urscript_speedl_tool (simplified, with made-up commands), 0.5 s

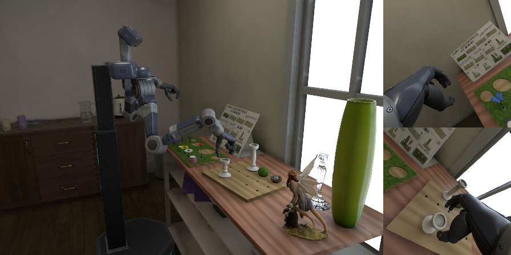R 164 493 1351, 0 100 -1, 86 1 52, 64, tips 15 7 124, 24 86 125, 6 86 125, -10 40 66, -21 39 59. L -137 304 2039, 33 94 8, -91 34 -23, 28, tips 15 -26 124, 23 -68 125, 6 -69 125, -10 -41 66, -21 -39 59. Base. Camera 638, 0 25 97, 100 2 0

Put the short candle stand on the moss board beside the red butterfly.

right: speedl(in_tool([0.002, 0.001, 0.062, -0.01, 0.01, 0.00]), a=5)
right: rq_move(85)
right: set_thumb([0.000, 0.000, 0.000])
right: set_index([0.000, 0.000, 0.000])
right: set_middle([0.000, 0.000, 0.000])
right: set_ring([0.000, 0.000, 0.000])
right: set_little([0.000, 0.000, 0.000])
left: speedl(in_tool([0.000, 0.000, 0.000, 0.00, 0.00, 0.00]), a=5)
left: rq_move(180)
left: set_thumb([0.000, 0.000, 0.000])
left: set_index([0.000, 0.000, 0.000])
left: set_middle([0.000, 0.000, 0.000])
left: set_ring([0.000, 0.000, 0.000])
left: set_little([0.000, 0.000, 0.000])
set_base([0.000, 0.000, 0.000])
